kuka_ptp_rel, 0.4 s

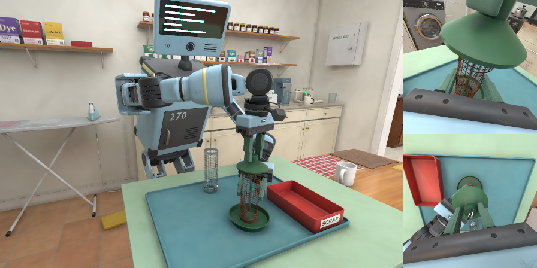R joints 118 12 -87 54 -89 97 41, 634 -116 222, 0 -1 -100, 1 -100 1, 37. L joints 73 6 -55 70 -118 35 -22, 634 -120 100, 45 -79 -41, -87 -49 0, 55. Torso joints 433. Base. Camera 1006 -586 439, -77 58 -25, 60 80 0

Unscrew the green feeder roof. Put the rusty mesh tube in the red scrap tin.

R: PTP_REL {A1 0.02, A2 0.10, A3 -0.09, A4 0.33, A5 -0.11, A6 0.01, A7 49.28}
L: GRIP(45.0)
